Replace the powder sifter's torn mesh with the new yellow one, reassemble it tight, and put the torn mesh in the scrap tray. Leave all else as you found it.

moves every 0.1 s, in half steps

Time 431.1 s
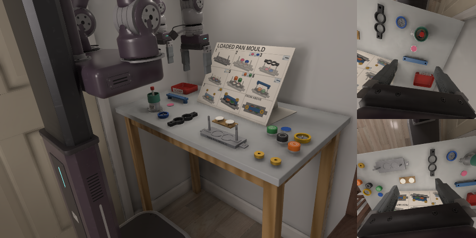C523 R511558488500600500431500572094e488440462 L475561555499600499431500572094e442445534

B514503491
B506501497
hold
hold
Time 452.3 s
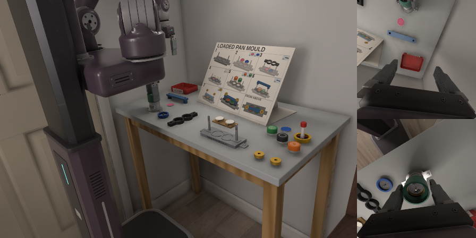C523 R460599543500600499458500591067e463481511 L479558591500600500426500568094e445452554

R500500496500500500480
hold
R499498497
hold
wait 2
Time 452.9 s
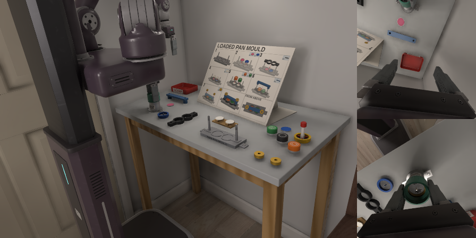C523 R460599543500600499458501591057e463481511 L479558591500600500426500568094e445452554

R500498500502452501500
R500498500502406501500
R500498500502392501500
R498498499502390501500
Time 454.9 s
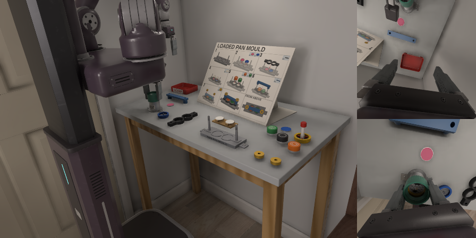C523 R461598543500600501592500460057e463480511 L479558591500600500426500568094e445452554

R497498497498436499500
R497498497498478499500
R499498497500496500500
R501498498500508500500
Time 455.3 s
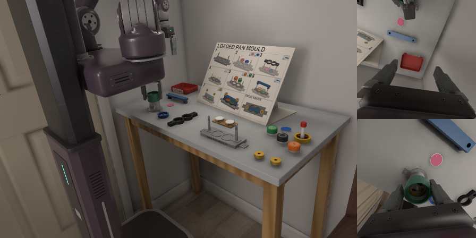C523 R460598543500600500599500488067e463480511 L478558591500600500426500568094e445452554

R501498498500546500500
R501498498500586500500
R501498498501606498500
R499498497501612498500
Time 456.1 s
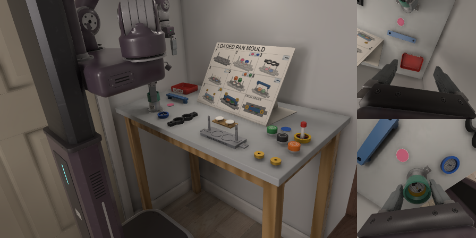C523 R460598544500600500507500400067e463480511 L479558591500600500426500568094e445452554

R499498497501610498500
R499498497500610500500
R501498498500612500500
R501498498500610500500
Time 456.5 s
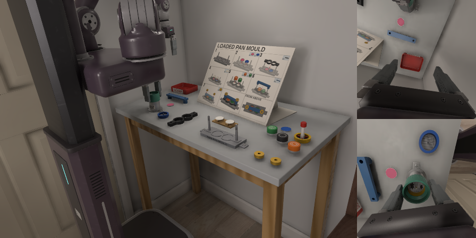C523 R460598544500600500431500428067e463480511 L479558591500600500426500568094e445452554

R499498497500610500500
R499498497500610500500
R499498497500612500500
R502498496500610500500
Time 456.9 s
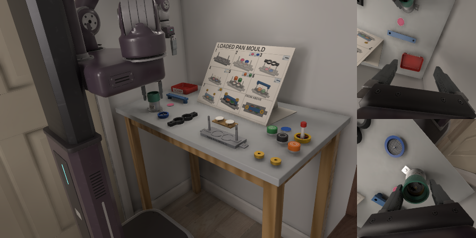C523 R460598544500600500400500503067e463480511 L479558591500600500426500568094e445452554

R502498496500608500500
R499498497501602498479
R499500497501562498500
R499500497500522500500
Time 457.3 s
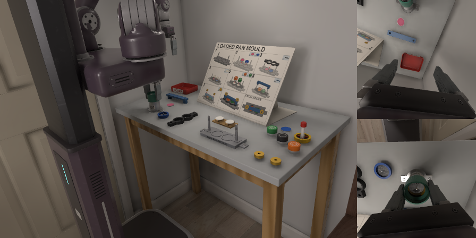C523 R460598543500600500424500565057e463480511 L479558591500600500426500568094e445452554

hold
R497498501500492500500
R497498501500452500500
R497498501501412503500
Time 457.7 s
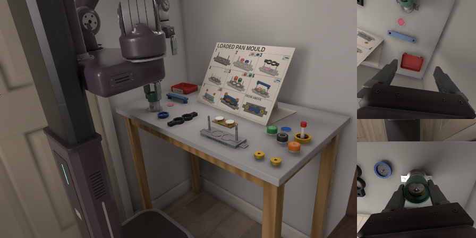C523 R461598543501600500417501556057e463480511 L479558590500600500426500568094e445452554

R497498501501392503500
R497498501499388502500
R497498501499388502500
R497498501499386502500
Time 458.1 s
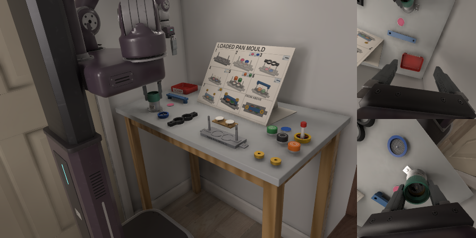C523 R461598543501600500402501478057e463480511 L479558590500600500426500568094e445452554

R496498500499388502500
R496498500499386502500
R496498500498388504500
R496498500497386501500
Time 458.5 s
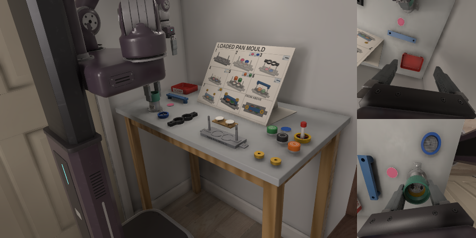C523 R461598543501600501451501413057e463480511 L479558590500600500426500568094e445452554

R496498500497388501500
R496498500497388501500
R496498500497388501500
R496498498497388501500
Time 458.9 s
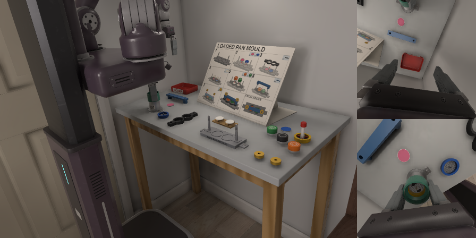C523 R461598543500600501531501405057e463480511 L479558590500600500426500568094e445452554

R496498498497388501500
R496498498497386501500
R498498499500386500500
R498498499502396501500
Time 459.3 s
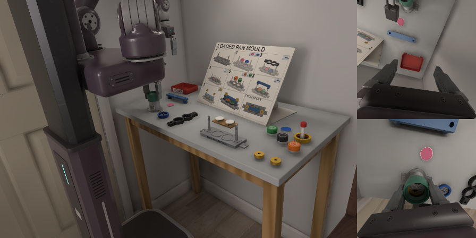C523 R460598543500600500591500460057e463480511 L479558591500600500426500568094e445452554

R496496498500434500500
R498494499499474502500
R498494499
hold
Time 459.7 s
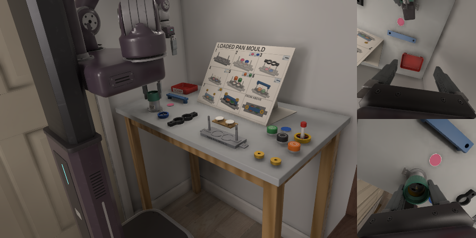C523 R460597543500600499599500488057e463479511 L479558591500600500426500568094e445452554

hold
R499478497
R502460496500502500500
R523462488500510500500
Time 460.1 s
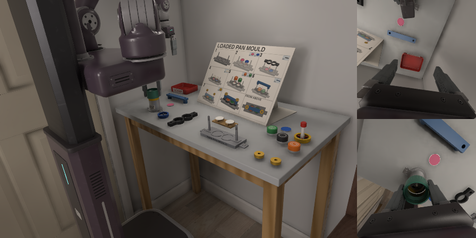C523 R460594543500600500599500488057e464476509 L479558591500600500426500568094e445452554

R548474480500522500500
R583488467500536500500
R604506459499544497500
R591540462499540497500
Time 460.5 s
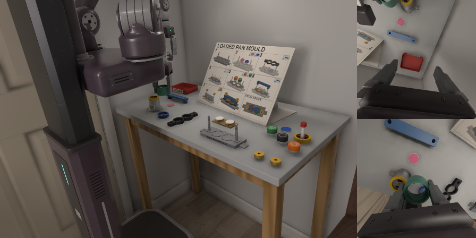C523 R476591537499600500593501464057e474472507 L479558591500600500426500568094e445452554

R563572471501528498500
R532582483501514498500
R508572493
R500550496
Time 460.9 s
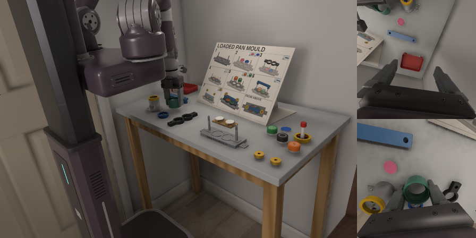C523 R485606534500600499588500452057e481484511 L479558591500600500426500568094e445452554

R499526497
R499510497
hold
hold
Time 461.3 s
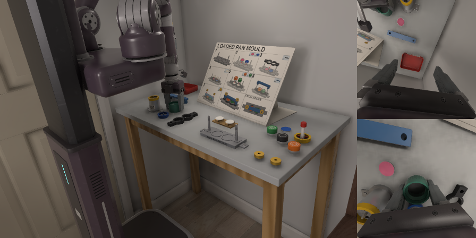C523 R485610534500600500588500452057e481488512 L479558591500600500426500568094e445452554

hold
hold
R502500496
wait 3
R499498497500502500515
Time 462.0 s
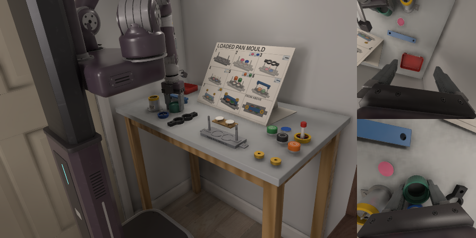C523 R485610533500600500588500452057e481488512 L479558591500600500426500568094e445452554

hold
R501498498500500500500
hold
R501486498 L496504485500502500476
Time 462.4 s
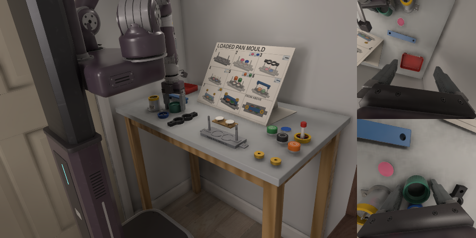C523 R485610534500600500588500452072e481488512 L479558591500600500426500568094e445452554

R499462497 L488516464500504500500
R502432495500502500500 L478530436501508498500
R510404487500506500500 L468542409501512498500
R527404473500512500500 L463550391500516500500
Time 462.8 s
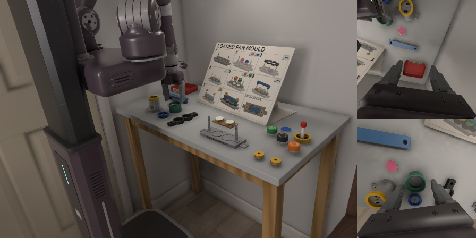C523 R486597533500600500587500450072e481475507 L474565578500600500430500572070e445451549

R552430453500518500500 L461554386500518500500
R575462435498522499500 L460556388500518500500
R589484424498524499500 L462560389500518500500
R594496417497526501500 L465558401500516500500
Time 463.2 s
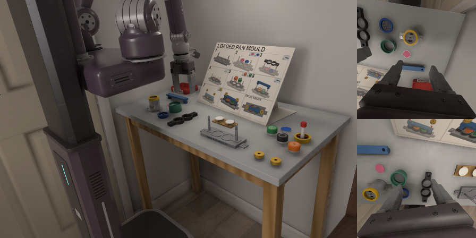C523 R501587520500600501578500437072e492465497 L465578554500600501441500581070e449453543

R596500413498530499500 L473552424498514499500
R594500413498532499500 L481542450497514501500
R592500416498534499500 L491530476500512500500
R593500414499536497500 L496518489
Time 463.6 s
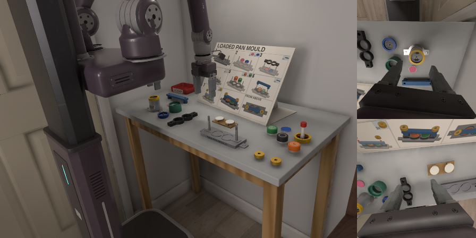C523 R521587502499600500561501421072e508464486 L461587543500600500449500586070e455460540

R593500414499540497500 L499506497500502500500
R595500415498542499500
R593500414498542499500 L498498499
R595498415499542497500
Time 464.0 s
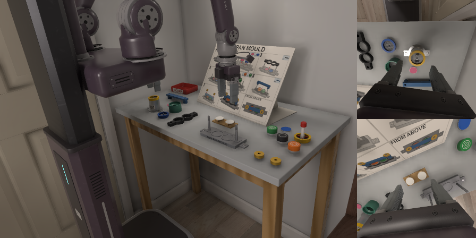C523 R541587484499600501535501406072e521465472 L461588543500600500450500587070e456461540

R596498413498542499500
R592500416496538498500
R595500415496534498500
R595500415499532497500
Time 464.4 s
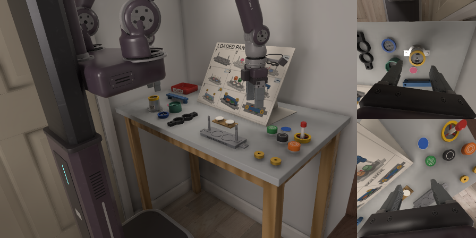C523 R562587465499600501507501400072e531468458 L461588543500600500450500587070e456461540

R592500416499530497500
R592500416498526499500
R592502416498524499500
R581510427499522497500
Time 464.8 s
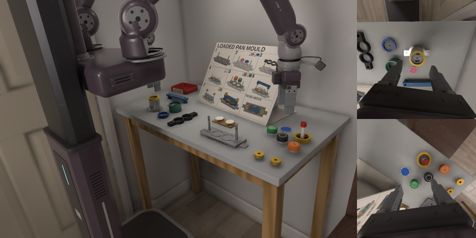C523 R582587447499600501486501401072e540476445 L461588543500600500450500587070e456461540

R559522445499520497500
R535528465496516498500
R515524485496514498500
R502514495499510497500
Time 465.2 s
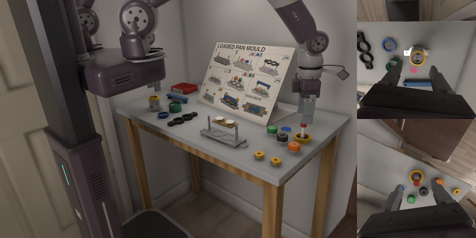C523 R591592439499600500474500404072e544485441 L461588543500600500450500587070e456461540

R499504497
hold
hold
hold
R497498501
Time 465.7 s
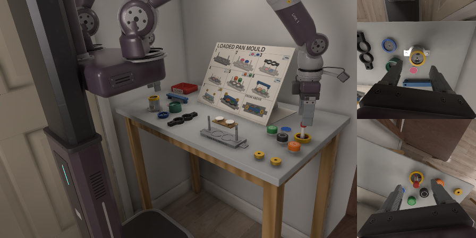C523 R591593438500600500472500404072e544485441 L461588543500600500450500587070e456461540

hold
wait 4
R497496501 L495500502
L494500504
hold
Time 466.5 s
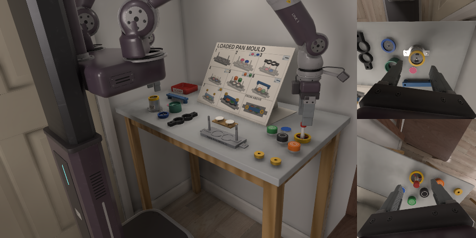C523 R591593439500600500472500404072e544485441 L460588543500600500450500587070e455461541

R496498500
hold
R497500501
R497518501 L493514497
R496544500 L487532494
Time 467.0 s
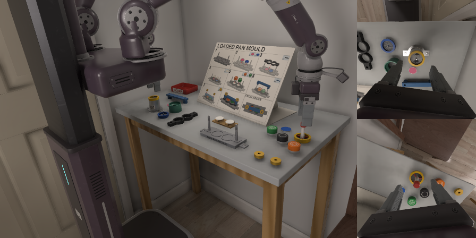C523 R591595439500600500472500404072e545487441 L460589543500600500450500587070e456462541

R496562500 L487540494
R496568500 L491540496
R497552501 L495532498
R498528499 L498520499
